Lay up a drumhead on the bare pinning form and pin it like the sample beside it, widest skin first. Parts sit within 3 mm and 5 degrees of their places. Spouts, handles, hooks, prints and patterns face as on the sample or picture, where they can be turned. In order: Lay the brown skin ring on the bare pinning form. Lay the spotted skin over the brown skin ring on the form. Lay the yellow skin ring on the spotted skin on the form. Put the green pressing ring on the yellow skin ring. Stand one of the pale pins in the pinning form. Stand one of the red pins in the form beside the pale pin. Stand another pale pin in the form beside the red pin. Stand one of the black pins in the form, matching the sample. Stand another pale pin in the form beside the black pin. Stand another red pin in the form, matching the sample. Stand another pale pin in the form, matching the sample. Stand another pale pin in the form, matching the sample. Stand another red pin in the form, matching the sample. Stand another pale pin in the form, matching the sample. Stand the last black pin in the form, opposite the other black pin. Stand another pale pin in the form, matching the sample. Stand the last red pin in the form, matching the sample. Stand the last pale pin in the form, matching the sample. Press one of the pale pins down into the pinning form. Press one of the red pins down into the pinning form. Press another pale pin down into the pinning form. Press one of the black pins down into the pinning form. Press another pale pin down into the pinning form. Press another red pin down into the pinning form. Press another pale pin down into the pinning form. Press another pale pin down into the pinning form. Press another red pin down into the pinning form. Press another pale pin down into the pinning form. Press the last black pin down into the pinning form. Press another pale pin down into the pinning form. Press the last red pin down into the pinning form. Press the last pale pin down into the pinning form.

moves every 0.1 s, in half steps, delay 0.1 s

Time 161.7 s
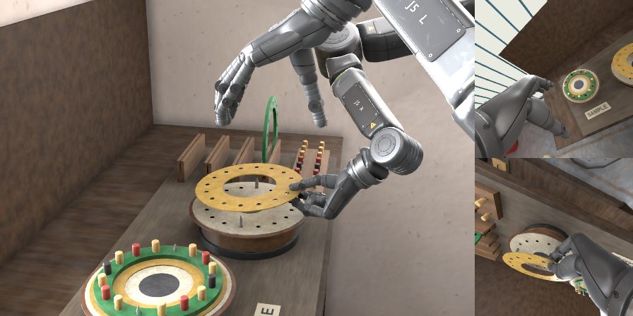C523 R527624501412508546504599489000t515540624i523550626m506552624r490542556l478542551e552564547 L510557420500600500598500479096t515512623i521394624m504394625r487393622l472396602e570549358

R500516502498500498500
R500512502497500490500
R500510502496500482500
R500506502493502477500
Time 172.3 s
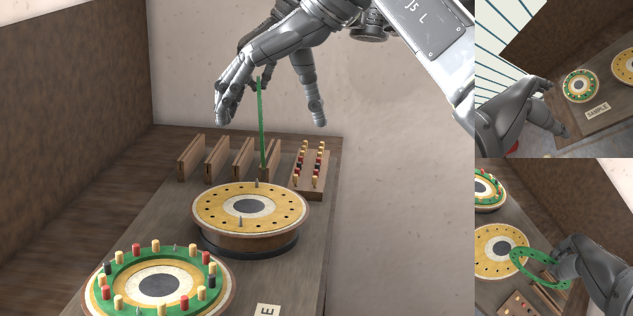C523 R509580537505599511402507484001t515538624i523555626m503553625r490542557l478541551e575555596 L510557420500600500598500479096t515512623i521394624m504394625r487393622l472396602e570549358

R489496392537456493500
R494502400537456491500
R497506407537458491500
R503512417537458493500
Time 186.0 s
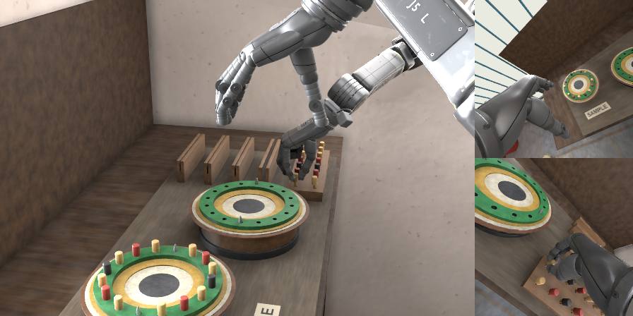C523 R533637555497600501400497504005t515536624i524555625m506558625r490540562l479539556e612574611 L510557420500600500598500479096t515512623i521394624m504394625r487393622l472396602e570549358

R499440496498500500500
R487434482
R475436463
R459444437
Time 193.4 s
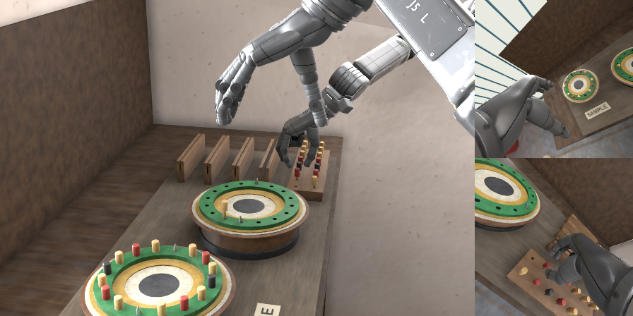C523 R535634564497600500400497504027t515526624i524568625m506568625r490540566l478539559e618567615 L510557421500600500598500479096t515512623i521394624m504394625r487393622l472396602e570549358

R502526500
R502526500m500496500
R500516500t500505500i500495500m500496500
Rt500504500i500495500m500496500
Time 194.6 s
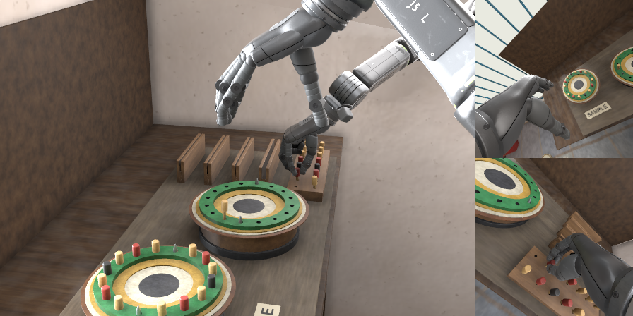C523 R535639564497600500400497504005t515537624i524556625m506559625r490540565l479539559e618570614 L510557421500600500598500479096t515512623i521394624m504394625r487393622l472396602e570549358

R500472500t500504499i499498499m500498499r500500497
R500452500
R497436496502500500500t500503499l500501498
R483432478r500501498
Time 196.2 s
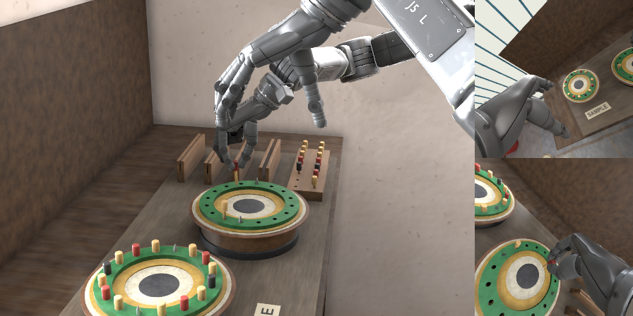C523 R494614510498600500400498504005t515537624i524557625m506559625r491541561l479540555e564576571 L510557420500600500598500479096t515512623i521394624m504394625r487393622l472396602e570549358

R461520449
R476522469
R488516484
R497508494
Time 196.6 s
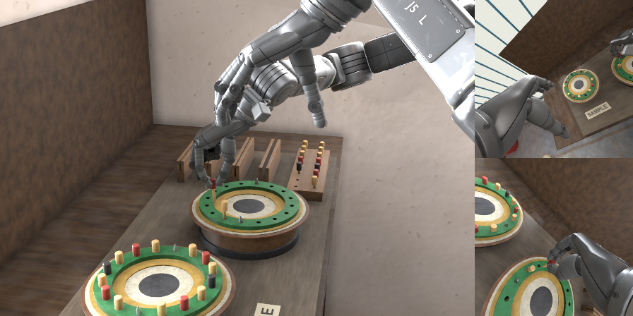C523 R486617499498600500400498504005t515537624i524557625m506559625r491541561l479540555e560576562 L510557420500600500598500479096t515512623i521394624m504394625r487393622l472396602e570549358

hold
hold
hold
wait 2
R503498504
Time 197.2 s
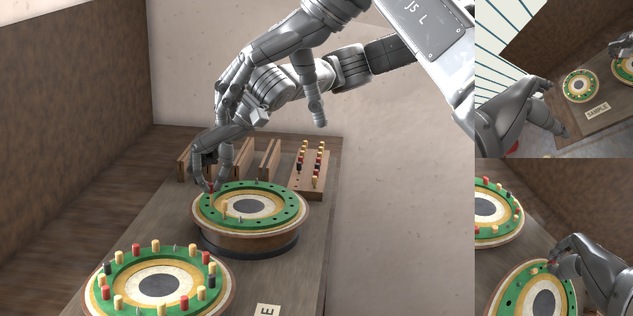C523 R486618499497600500400497504005t515537624i524557625m506559625r491541561l479540555e560577562 L510557420500600500598500479096t515512623i521394624m504394625r487393622l472396602e570549358

hold
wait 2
R504500501
R504502499
R502508500
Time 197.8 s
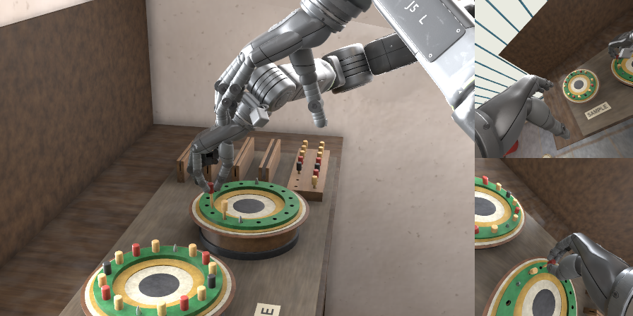C523 R486618499497600500400497504005t515537624i524557625m506559625r491541561l479540555e560577562 L510557420500600500598500479096t515512623i521394624m504394625r487393622l472396602e570549358

R502512500
R502516502
R502516502
R502518502
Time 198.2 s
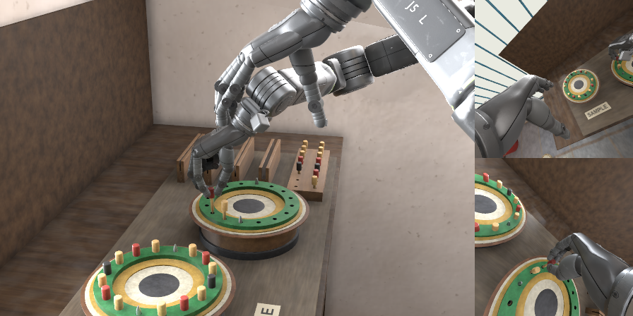C523 R486621499497600500400497504005t515537624i524557625m506559625r491541561l479540555e561579561 L510557420500600500598500479096t515512623i521394624m504394625r487393622l472396602e570549358

R502516502
R502508502
hold
R502498502
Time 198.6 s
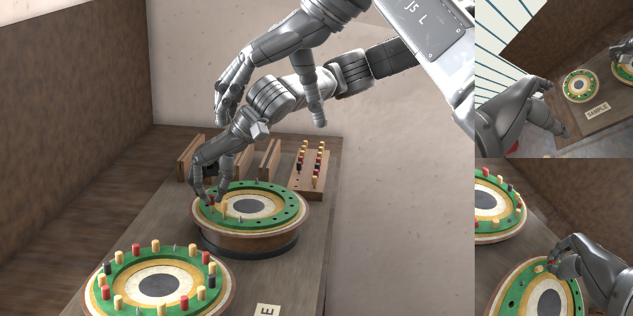C523 R486624499497600500400497504005t515537624i524557625m506559625r491541561l479540555e561580561 L510557420500600500598500479096t515512623i521394624m504394625r487393622l472396602e570549358

hold
hold
R502504502t500502500i500499500m500499500
R502510502t500499500i500499500m500500501
R502504502i500501500m500501500
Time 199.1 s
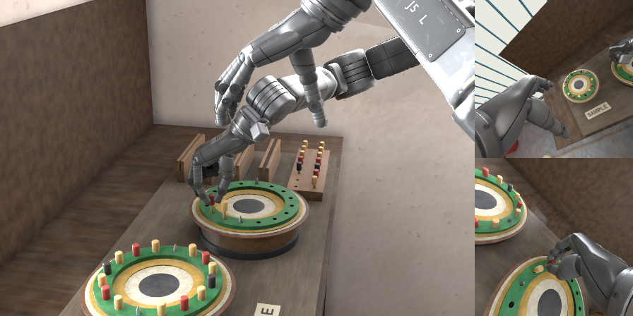C523 R486625499497600500400497504006t515537625i524557625m506559625r491541561l479540555e562580561 L510557420500600500598500479096t515512623i521394624m504394625r487393622l472396602e570549358

R502492502t500498500i500502500m500502500
R502472502t500498500i500503500m500503499
R505460505t500497500i500504500m500503500
R516456516t500491500i500509500m500508500r500500502l500500502e499480522
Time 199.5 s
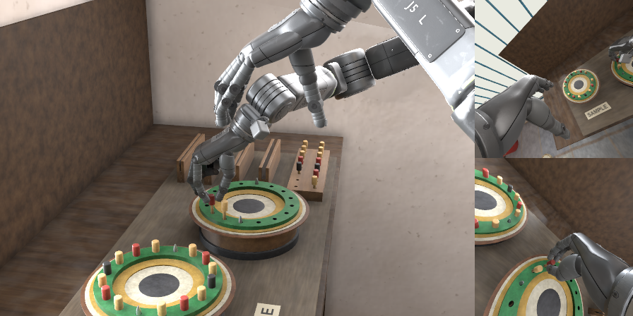C523 R487621499497600500400497504011t515534625i524559625m506562625r491541561l479540555e561579562 L510557420500600500598500479096t515512623i521394624m504394625r487393622l472396602e570549358

R535464532r500499503l500499503e510484541
R557478551i500506500m500504500l500498503
R576494568r500500502l500499503
R590508582i500501500r500500502
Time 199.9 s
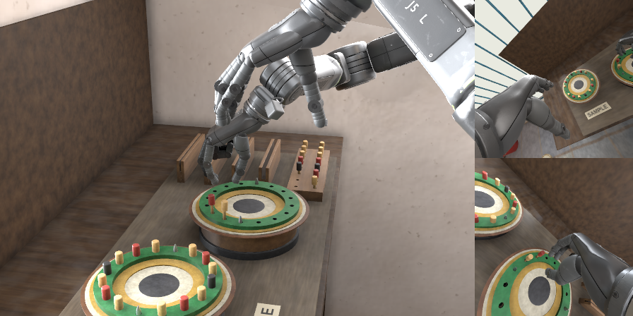C523 R497617508497600500400497504026t515526625i524567625m506568625r491540564l479539558e567578574 L510557420500600500598500479096t515512623i521394624m504394625r487393622l472396602e570549358

R597516590
R599522591r499500502e586502597
R599524591e594494594
R601526591e603486589
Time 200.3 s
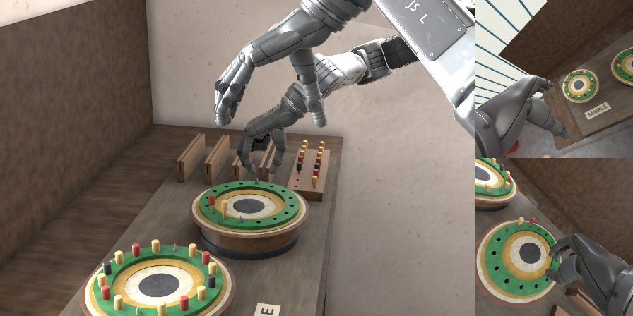C523 R517621527496600500400496504026t515526625i524568625m506568625r490540566l478539559e584579594 L510557420500600500598500479096t515512623i521394624m504394625r487393622l472396602e570549358

R601526591e610478584
R595526588e611468574
R588528581
R572532565
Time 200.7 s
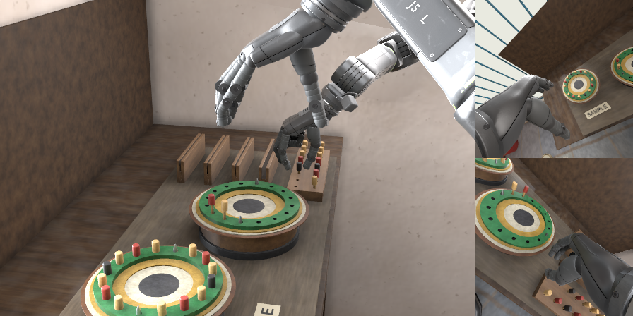C523 R536626545497600500400497504027t515526625i524568625m506568625r490540566l478539559e607573610 L510557420500600500598500479096t515512623i521394624m504394625r487393622l472396602e570549358

R551538545
R530532528
R517522518
R507512507
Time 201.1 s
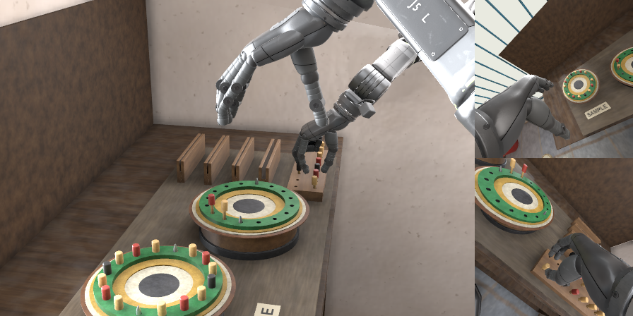C523 R544633552497600500400497504027t515526625i524568625m506568625r490540566l478539559e617570614 L510557420500600500598500479096t515512623i521394624m504394625r487393622l472396602e570549358

hold
hold
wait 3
R498500500
hold
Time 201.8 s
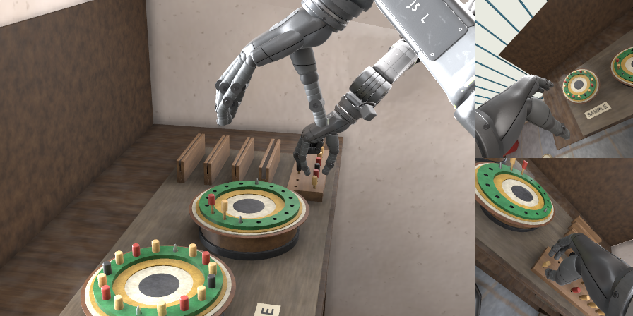C523 R544634552497600500400497504027t515526625i524568625m506568625r490540566l478539559e617570614 L510557421500600500598500479096t515512623i521394624m504394625r487393622l472396602e570549358

R498498500
hold
hold
hold
R500514500t500506500i500495500m500496500
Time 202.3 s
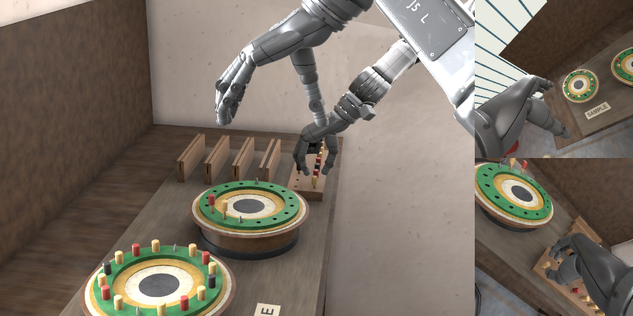C523 R544634552497600500400497504027t515526625i524568625m506568625r490540566l478539559e617570614 L510557421500600500598500479096t515512623i521394624m504394625r487393622l472396602e570549358

R500528500
R502526500t500506500i500495500m500496500
R502516500t500505500i500495500m500496500
Rt500505500i500495500m500496500
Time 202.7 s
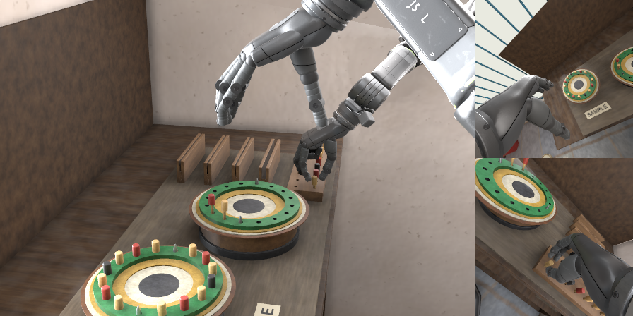C523 R544638552497600500400497504016t515532625i524563625m506564625r490540566l478539559e617572613 L510557421500600500598500479096t515512623i521394624m504394625r487393622l472396602e570549358

R500502500t500505500i500495500m500496500
Rt500505500i500494500m500495500
Rt500505500i500494500m500495500
Rt500500499i500499499m500495500
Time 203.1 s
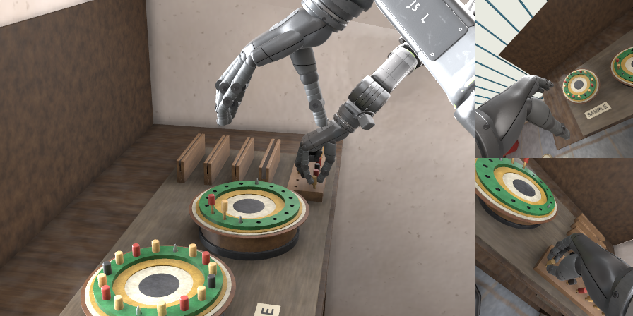C523 R544639552497600500400497504006t515536625i524557626m506559625r490540566l478539559e617573613 L510557420500600500598500479096t515512623i521394624m504394625r487393622l472396602e570549358

Rt501505498i499498499m500499499
Rt501507498r500500497l501500498
R500498502
R500488500i499497499l501500497
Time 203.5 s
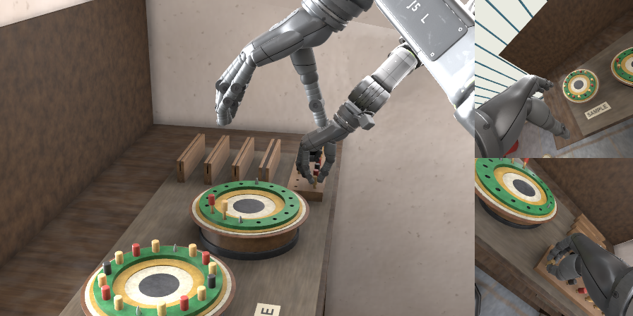C523 R544639552497600500400497504005t515537625i524557626m506559625r490540565l479539558e617573613 L510557420500600500598500479096t515512623i521394624m504394625r487393622l472396602e570549358

R500474500t500505499m500498499r500501497
R500454500
R496438499l500501499
R480434487
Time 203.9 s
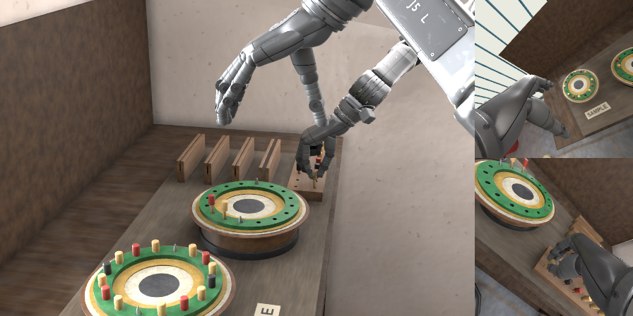C523 R544632552497600500400497504005t514537625i524557626m506559625r490541562l479539556e617569614 L510557421500600500598500479096t515512623i521394624m504394625r487393622l472396602e570549358

R462438471e448498489
R435444452
R415448439
R406456430
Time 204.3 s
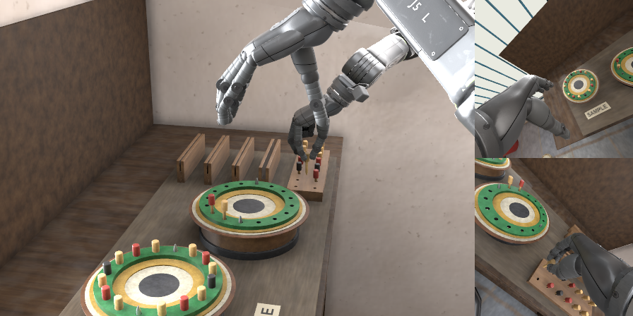C523 R534620545497600500400497504005t514537625i524557626m506559625r490541561l479540555e602572609 L511557421500600500598500479096t515512623i521394624m504394625r487393622l472396602e570549358

R403464429
R401476429
R401486429e404506422
R401494427e412500417
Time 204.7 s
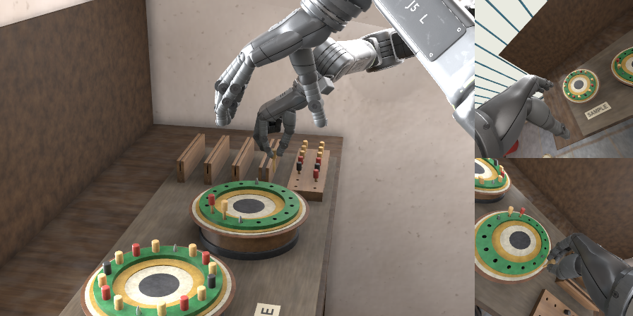C523 R514614530498600500400498504005t514537625i524557626m506559625r490541561l479540555e580575593 L510557420500600500598500479096t515512623i521394624m504394625r487393622l472396602e570549358

R401496427
R405500428
R412504435
R431512451
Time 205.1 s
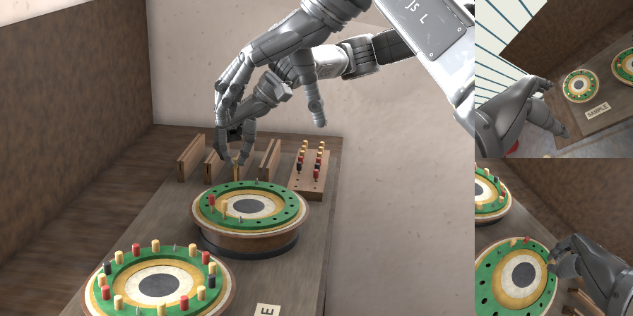C523 R493613514498600500400498503005t514537625i524557626m506559625r490541561l479540555e565575575 L510557420500600500598500479096t515512623i521394624m504394625r487393622l472396602e570549358

R451520466
R471522482
R485516492
R495508497
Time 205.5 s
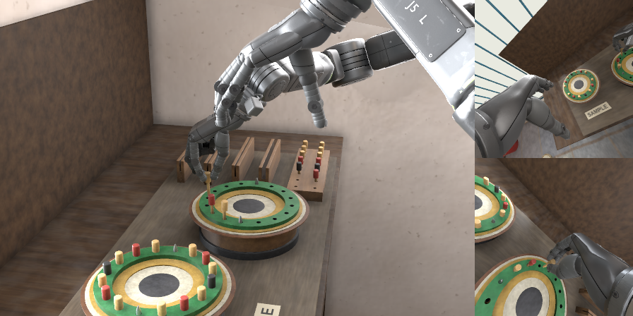C523 R483617507498600500400498504005t514538625i524557626m506559625r490541561l479540556e561575566 L510557420500600500598500479096t515512623i521394624m504394625r487393622l472396602e570549358

hold
R502500502
hold
hold
